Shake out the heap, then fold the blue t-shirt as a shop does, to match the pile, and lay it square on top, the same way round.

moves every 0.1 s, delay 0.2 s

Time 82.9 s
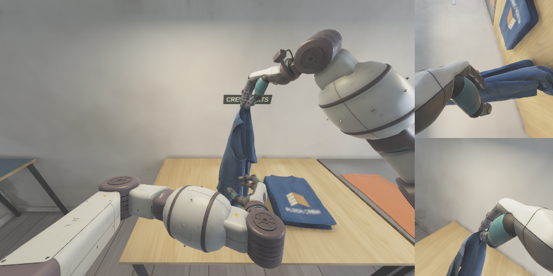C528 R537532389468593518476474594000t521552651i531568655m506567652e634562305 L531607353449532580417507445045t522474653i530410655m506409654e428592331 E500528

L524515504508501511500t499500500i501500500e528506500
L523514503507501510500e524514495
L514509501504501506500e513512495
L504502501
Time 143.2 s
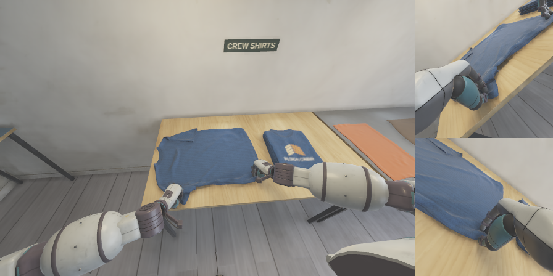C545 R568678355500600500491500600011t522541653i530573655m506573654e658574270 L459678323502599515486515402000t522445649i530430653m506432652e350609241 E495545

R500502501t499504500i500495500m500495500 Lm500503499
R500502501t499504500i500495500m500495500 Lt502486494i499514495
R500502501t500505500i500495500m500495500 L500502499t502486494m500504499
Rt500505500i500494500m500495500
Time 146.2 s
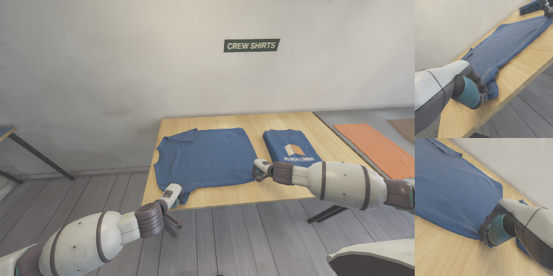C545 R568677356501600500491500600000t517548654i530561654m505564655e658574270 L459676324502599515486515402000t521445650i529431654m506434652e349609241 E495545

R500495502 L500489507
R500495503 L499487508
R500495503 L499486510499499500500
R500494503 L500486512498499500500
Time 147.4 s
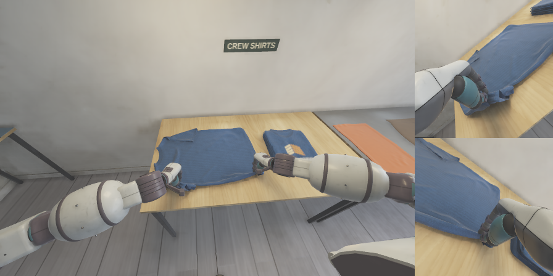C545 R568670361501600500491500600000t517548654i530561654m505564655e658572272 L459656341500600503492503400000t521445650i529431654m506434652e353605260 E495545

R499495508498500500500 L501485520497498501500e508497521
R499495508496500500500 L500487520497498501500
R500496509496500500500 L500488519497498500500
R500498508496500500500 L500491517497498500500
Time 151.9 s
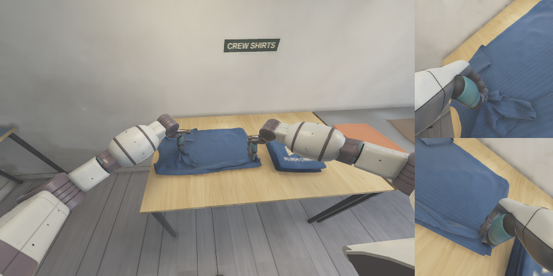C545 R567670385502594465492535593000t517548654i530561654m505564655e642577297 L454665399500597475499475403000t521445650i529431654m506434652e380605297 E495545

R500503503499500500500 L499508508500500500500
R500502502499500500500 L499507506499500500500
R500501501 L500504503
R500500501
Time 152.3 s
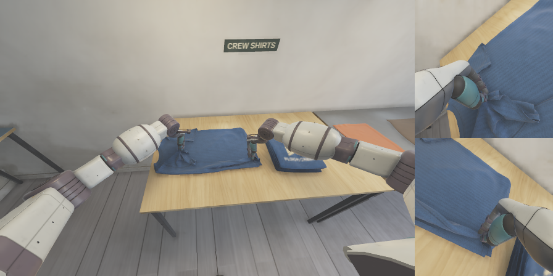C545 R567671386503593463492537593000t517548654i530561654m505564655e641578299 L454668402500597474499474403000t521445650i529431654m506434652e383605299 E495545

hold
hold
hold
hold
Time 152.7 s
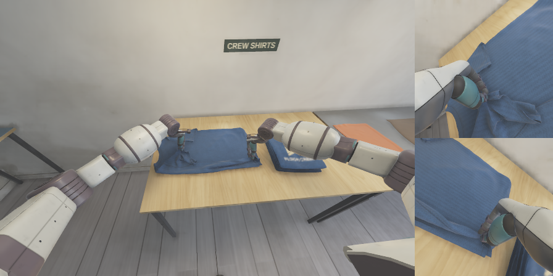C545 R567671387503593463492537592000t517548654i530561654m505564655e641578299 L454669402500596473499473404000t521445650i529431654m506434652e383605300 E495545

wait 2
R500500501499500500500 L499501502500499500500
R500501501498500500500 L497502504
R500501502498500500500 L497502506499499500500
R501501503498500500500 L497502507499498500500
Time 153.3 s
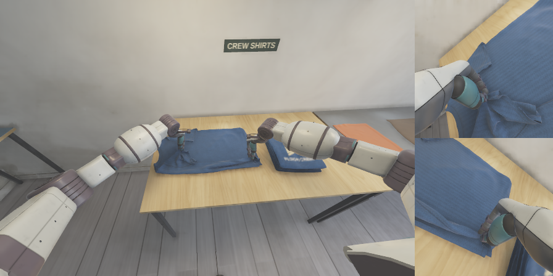C545 R567672387503592461492539592000t517548654i530561654m505564655e640578300 L453669403500596473500473404000t521445650i529431654m506434652e383605300 E495545

R501501504497500500500 L496503508499497500500
R500501504497500500500 L494504509499497500500
R500501505497500499500 L494504510499498500500
R500501504497500499500 L494503510499498500500
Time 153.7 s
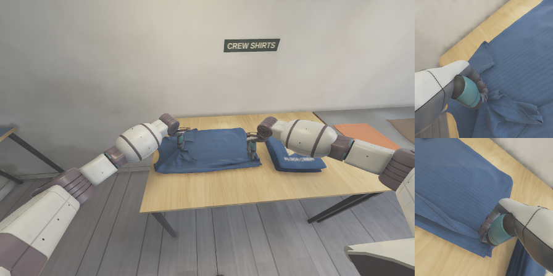C545 R567672389503590457492543590000t517548654i530561654m505564655e638579301 L451671407502596471504471404000t521445650i529431654m506434652e385605302 E495545

R500501503497500500500 L495503509499497500500
R501501503498500500500 L496502507
R500501502498500500500 L497502506500498500500
R500501502 L498501505
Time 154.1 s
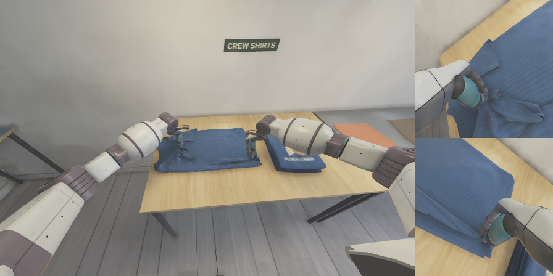C545 R567672390503589454493546588000t517548654i530561654m505564655e636579304 L449672410503595470507470405000t521445650i529431654m506434652e388605304 E495545

hold
hold
hold
hold
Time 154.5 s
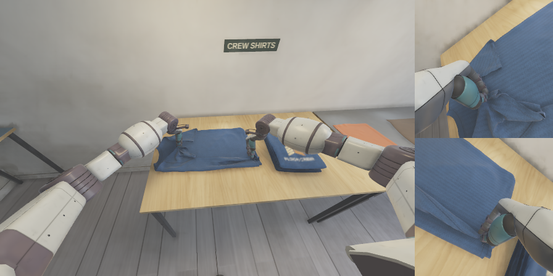C545 R567672390503588453493547588000t517548654i530561654m505564655e635580304 L449672411503595470508470405000t521445650i529431654m506434652e389604304 E495545

R500500499504500500500t507528489i499483492m501490495 L499501500502500501500t503484494
R500500499509500500500t506521493i499489495m501493496 L499501499505500501500t502492498i500509497m500501500
R500500498511500501500t505507498i501501499m501501498 L500501498507500501500t501504501i501501499m499496501
R501500498511500501500t506503500i503502500m501500499 L500500498507500501500t500510503i501498501m499495502
R501500498511500501500t505499500i501507500m500503499 L501500499507500500500t500515503i500493501m499491502
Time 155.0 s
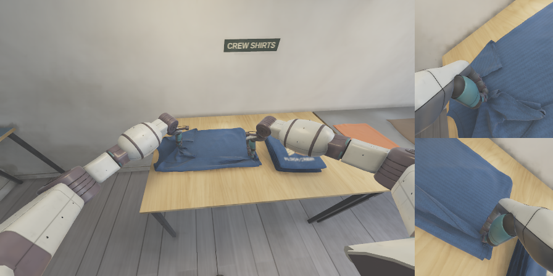C545 R567673390503593463492537592000t517549653i529563655m505566655e639579300 L448673411502597476508476403000t521446651i530431654m506433653e386606302 E495545

R501501498510500501500t505500500i501503500m500500499 L501502499506500500500t500509502i500496501m500496501
R500502499510500501500t504497499i501506499m500504499e509497488 L500502499506500501500t500507500i500495500m500496500
R500501499511500501500t503498499i501503499m500502500 L500500499507500501500t500500499i500500499m501500500
R500501499511500501500t500495500i500505500m500504501 L500501499507500500500t500503500i500497500m500497500
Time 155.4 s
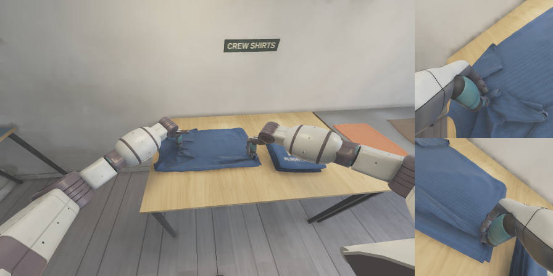C545 R567673391502598480492520598002t522547653i530570654m506569654e643579295 L448673412500599487509487401013t521459653i530426655m506426654e384608298 E495545

R500502497510500501500t499497500i499502500 L500503497506500500500t500501500i500499500m500498500e493503492
R501501499511500501500t498494500i499504500m500506500 L500501499507500501500t500505500i500495500m500495500
R501501500511500501500t499492500i500506500m500508499 L500500500507500501500t500506500i500493500m500494500
R500502502507500501500t499490501i500509501m500510500 L500502500505500500500t500506500i500494500
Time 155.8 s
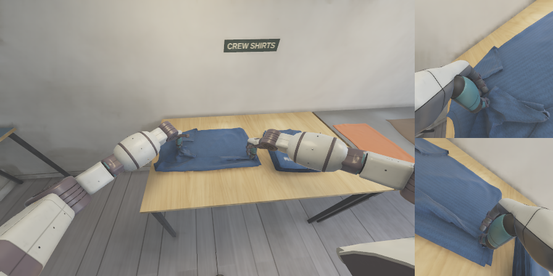C545 R568673391501600494492506599009t522543653i530573654m506572655e646580290 L448673412500600496509496400017t521460653i530424654m506423654e381609295 E495545

R499501507505500500500t500493500 L499500502503500500500
R499500511504500500500t500496500 L499499504503500500500
R500501511504500501500m500501500 L499501504503500500500
R500500511504500501500 L499501504504500501500
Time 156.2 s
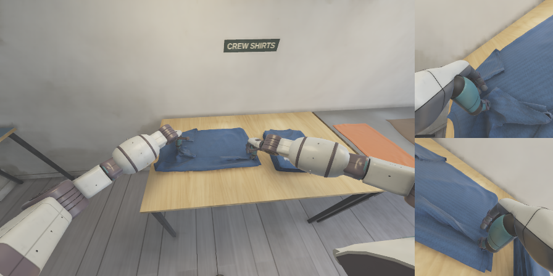C545 R567674394500600503491497600027t521534653i530582655m506582655e647582288 L448673413500600503509503400028t521466653i530418654m506418654e380610293 E495545

R499500512505500500500 L500499504505500501500
R499500514506500500500 L500500504505500500500
R499501515507500501500 L498500505505500500500
R500500516507500501500 L498500506506500501500
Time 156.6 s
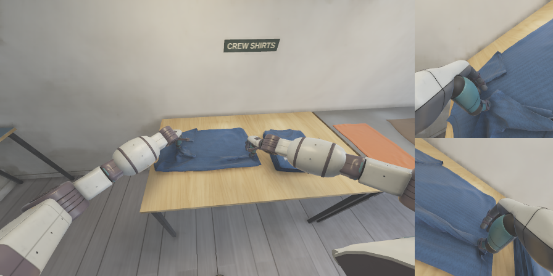C545 R567674400499599510491490599028t521534653i530582655m506582655e645584289 L448674415499600509509509401028t521466653i530418654m506418654e380612292 E495545

R499499516507500500500t500499500i500501500m500501500e496505503 L499498506506500500500m500499500
R498495518 L498495507
R498489519499500500500i500501500m500501500 L497490508500500500500t500501500i500499500
R499482520496500500500t500498500i500502500m500502500 L498484508498500500500
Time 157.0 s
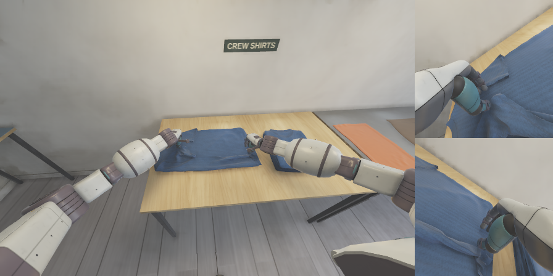C545 R566673407499598519491481598029t521533653i530583655m506583655e643586290 L447672418499599516509516402029t521466653i530418654m506417654e380613291 E495545

R498479519495500500500 L499481507497500500500m500499500e497487510
R499478518495500499500t500498500m500502500 L499481504497500500500
R500479517496500499500i500501500 L498480503497500500500t501501500i500499500m500499500
R502480516496500500500t500499500i500501500m500501500 L497481501496500500500
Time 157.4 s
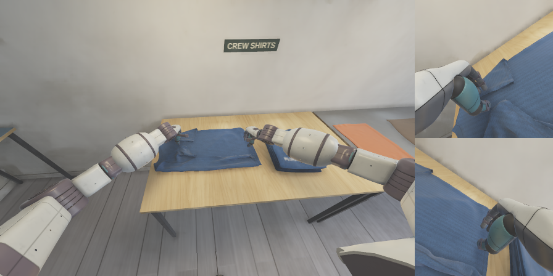C545 R566664415499599512491488599033t521532653i530584655m506585655e640582297 L446665420498599513509513401030t521467653i530417654m506417654e380608294 E495545

R503480516497500500500t500499500i500501500m500501500 L496480501496500500500m500499500
R503480516497500500500t500498500i500502500m500501500 L496481501496500500500t500501500
R503483514497500500500m500501500 L496483501497500499500i500499500
R503484512497500500500m500501500e496489510 L496484501497500499500
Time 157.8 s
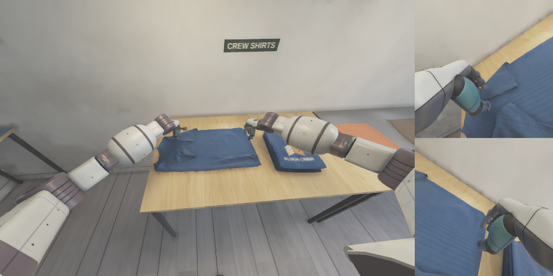C545 R567655423499600506491494599036t521530653i530586655m506586655e638578302 L445655420499600506509507401032t522468653i530416654m506416654e378604297 E495545

R504485511497500499500m500501500 L495485500497500500500
R504486510498500499500i500501500m500501500 L496485499497500500500
R504488508498500500500t500499501m500501500 L497488499t500501500
R504488507 L497489500498500500500
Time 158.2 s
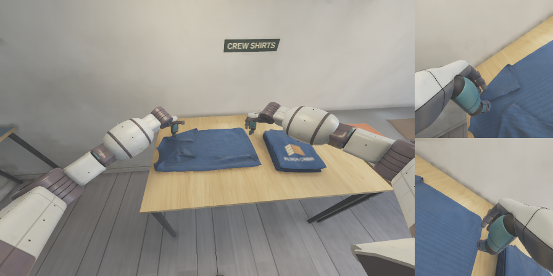C545 R569650427500600503491497600037t521529653i530587655m506587655e636574306 L443650420499600503509503400033t521468653i530415654m506415654e377600299 E495545

R504489507499500500500t501499500m500501500 L497489500498500500500e496491504
R503492506498500500500 L497490500
R502493505 L497492500498500500500
R501494504t500499500
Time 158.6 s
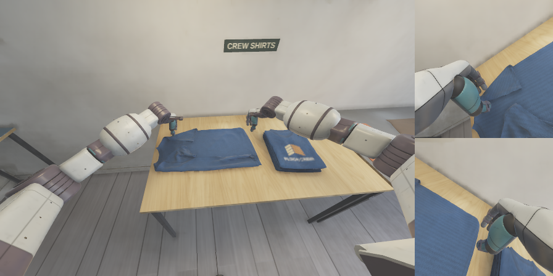C545 R570645430500600500491500600039t522528653i530588655m506588655e635572308 L442645420500600500509501400034t521469653i530415654m506415654e376597300 E495545

hold
hold
hold
L500499500
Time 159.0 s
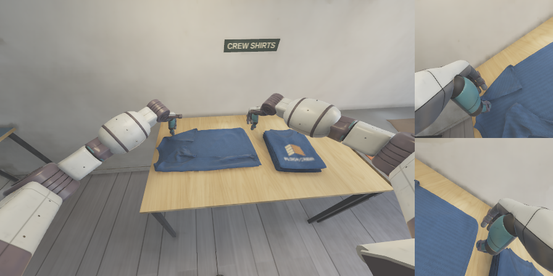C545 R571644431500600500491500600040t521528653i530588655m506588655e635572309 L441644420500600499509499400034t521469653i530415654m506415654e376597300 E495545

hold
R499501503 L502501502
R497501509 L507502506500501500500
R494501514t500501500m500499500 L511503510500502500500
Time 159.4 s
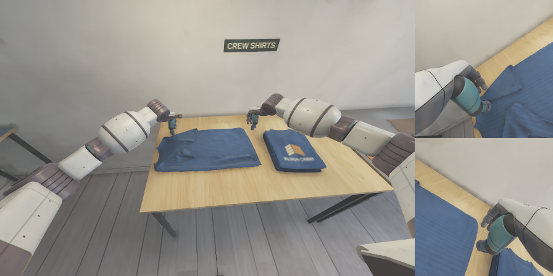C544 R570644432500600500491500600040t521528653i530588655m506588655e635572309 L442644421500600499509499400034t521469653i530415654m506415654e376597301 E495545

R493502517 L513504513500502500500
R492503519i500499500 L514505514501502500500
R492504521t500501500 L516506515501503500500
R491505523t500501500i500498500m500499500e479501518 L517508516500503500500t500499500m500501500
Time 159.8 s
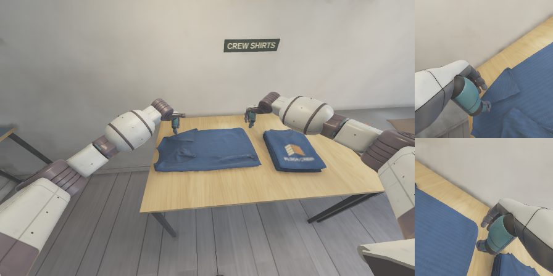C545 R567645439500600500491500600038t522528653i530587655m506587655e629573314 L448646426500600500505500400034t521469653i530415654m506415654e382597305 E495545

R490507526t500501500 L519510517500504500500t500495499i500503499m500502499
R490510527i500498500 L520513517501504500500t500499500i499500500m500501500
R490515525500501499500t500504499i500496499m500498499 L519516516501504500500t500497500i500502500m500501500
R490515523t500501500i500498500m500498500 L517517515501504500500t500501501i500499501m500500501
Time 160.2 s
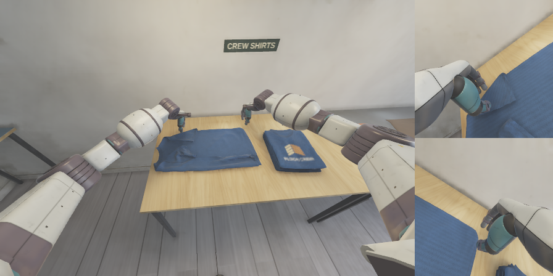C545 R563648450500600499491501600036t522529653i530586655m506587655e618575323 L455650433500600499500499400030t521466653i530417654m506417654e391598311 E495545

R490515521t500501500i500498500m500499500 L515516513501504499500t500499500
R492517517t500504499i500496499m500499499 L513517509501504499500t500501500i500501500
R494517513t500502500i500499500m500498500 L510518506501504500500i500501500e510502504
R495516511t500503500i500498500 L507517504501503500500
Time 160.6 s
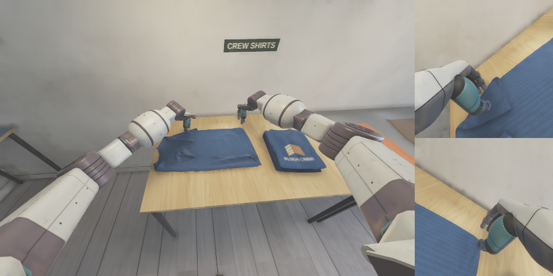C545 R559655459500600499492501600032t522531653i530582655m506585654e606578329 L462658438500600500494500400030t521466653i530416655m506417655e399599314 E495545

R496517508t499498501i500502501m500500501 L506515503
R497518506t500499500m500499500 L504515501
R498517504i500502500m501500500 L503514500
R498515503m500499500 L502513500
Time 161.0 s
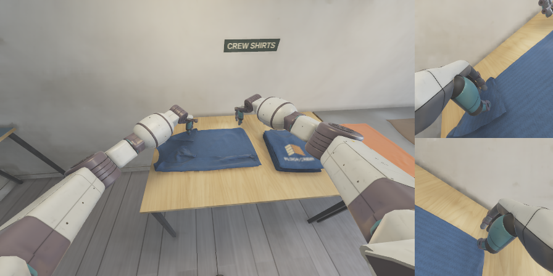C545 R558663463501600499492501600030t522532653i530582655m506583655e598581332 L465666440500600500491500400030t521467653i530417655m506417655e403601315 E495545

R498513502m500501500e492503502 L502512500
R500510501m499500500e495501502 L501509500
R500504501
hold
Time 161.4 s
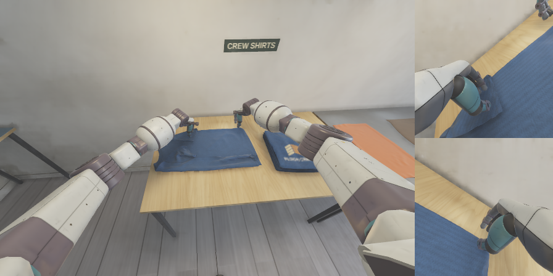C545 R557668463501600500492501600031t522532653i530583655m506584655e595583333 L465670440500600500491500400030t521467653i530417655m506417655e405603315 E495545

hold
hold
R500503500m501500500 L500501500
R500505500 L500502501
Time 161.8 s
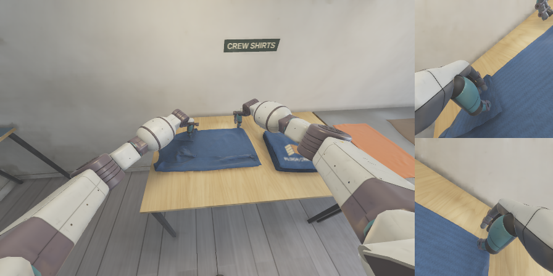C545 R557668464501600500492500600031t522532653i530583655m505583654e595583333 L465670440500600500491500400030t521467653i530417655m506417655e405603315 E495545

R500507500 L500504500
R500508500 L500504500
R500510499 L499505500
R500511499 L499505500
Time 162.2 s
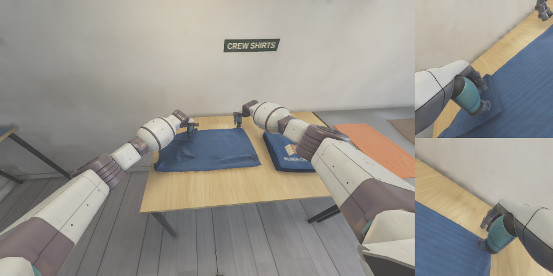C545 R557671463501600500492500600031t522532653i530583655m506583654e593584333 L465671440500600500491500400030t521467653i530417655m506417655e405603315 E495545

R500511499 L500506500
R500510500 L500505501
R500508500 L500504500
R499505500 L500502500
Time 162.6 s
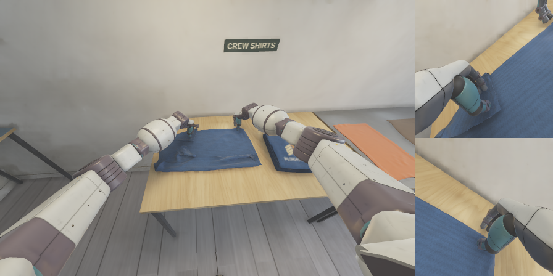C545 R557676463501600500492500600031t522532653i530583655m506583654e591587333 L465674440500600500491500400030t521467653i530417655m506417655e406604314 E495545

L500501500
hold
hold
R500501500
R500501500
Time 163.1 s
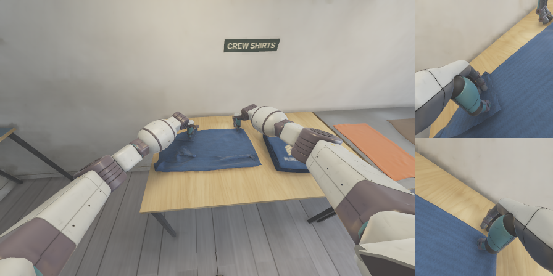C545 R557676463501600500492500600031t522532653i530583655m506583654e590587333 L465674440500600500491500400030t521467653i530417655m506417655e406604314 E495545

R500501500
R501502500
R500503500
R500503500i500498500m500498500
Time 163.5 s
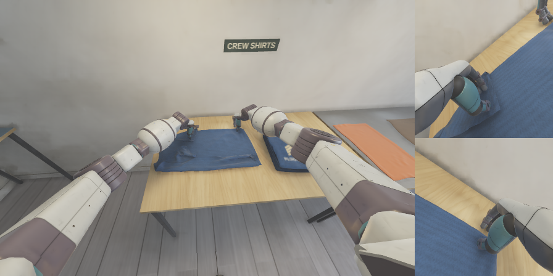C545 R557677463501600500492500600031t522532653i530583655m506583654e590587333 L465674440500600500491500400030t521467653i530417655m506417655e406604314 E495545

R500503499i500499500m500499500
Rt500506499i500496499m500498499
R500503499t500501501i500497500m500498500
R500503499t500503501i500496500m500496500
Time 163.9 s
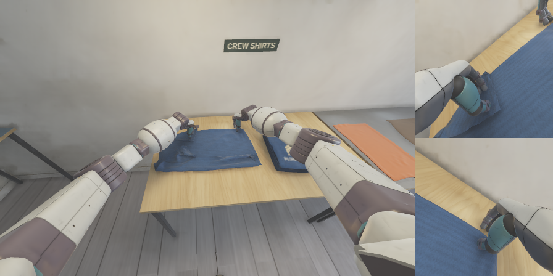C544 R557677463501600500492500600027t521534652i530581654m506582654e590588333 L465674440500600500491500400030t521467653i530417655m506417655e407604315 E495545

R501503498t500502501
Rt500504500i500497500m500496500
R501503499t500502500m500499500
R500503499t500507498i500495498m500498499
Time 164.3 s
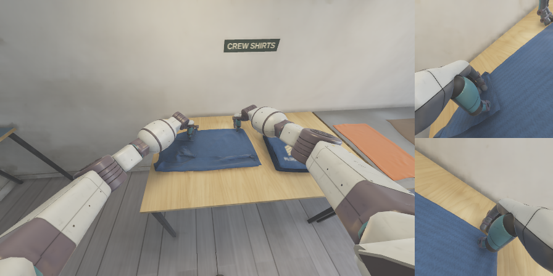C544 R557677463501600499492501600020t521537653i530577655m506577654e591588333 L465674440500600500491500400030t521467653i530417655m506417655e407604315 E495545

R500503499t500501500i500499500m500499500
R500503499t500503500i500496500m500496500
R500502498t500502501i500499501
Ri500496500m500496500
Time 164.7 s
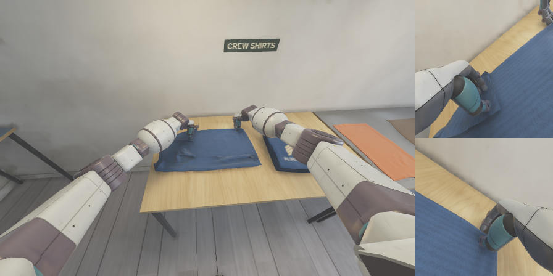C544 R557677462501600500492500600013t521541653i530574654m506575654e592588332 L465674440500600500491500400030t521467653i530417655m506417655e407604314 E495545

R501503498t500503500i500497500m500496500
Rt500504500i500495500m500496500
R500504498t500504500i500495500m500496500
Rt499504500i500495500m500496500
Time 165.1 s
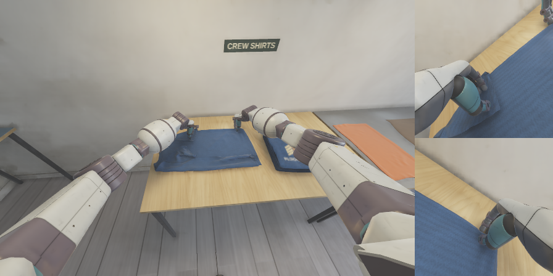C544 R557677461501600500492500600007t522544653i530571655m506571654e593588332 L465674440500600500491500400030t521467653i530417655m506417655e407604315 E495545

R500503499t500504500i500495500m499496500
Rt500505500i500495500m499495500
Rt500505500i500494499m500495500
R501504500t500501500m500495500
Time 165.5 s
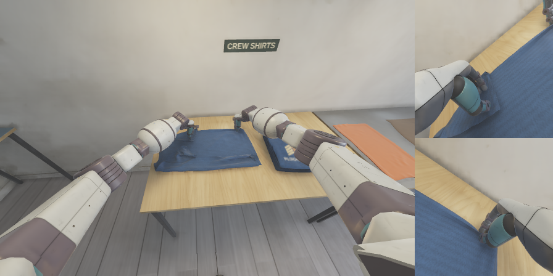C544 R557677461501600500492500600000t521547654i530565655m505565655e593588331 L465674440500600500491500400030t521467653i530417655m506417655e407604314 E495545

R501504500t501510497i500493498m501498499
Rt502520493i499486495m501495497
Rt503529489i498480492m501493496
Rt503529489m500492496
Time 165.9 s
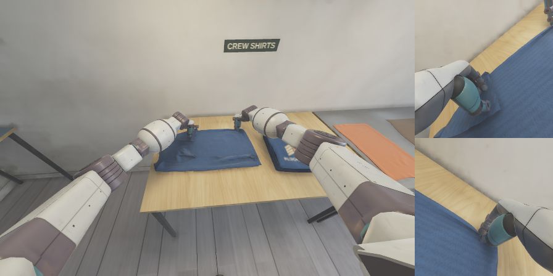C544 R557677461501600500492500600000t521547654i530564655m506563654e593588331 L465674440500600500491500400030t521467653i530417655m506417655e407604315 E495545

Ri500480492
Rt505529489
hold
hold
L500502500
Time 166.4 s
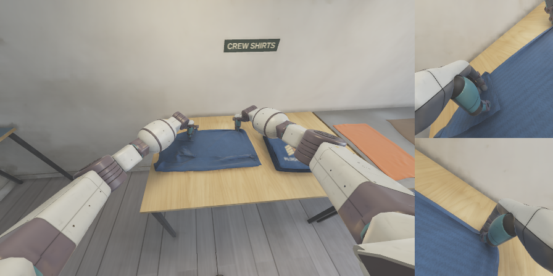C544 R557677461501600500492500600000t519548654i525563655m505562654e593588331 L465674440500600500491500400030t521467653i530417655m506417655e407604314 E495545

Ri503480492m501492496 L500503500
L501503500
L501502501
L500503501
L500503500
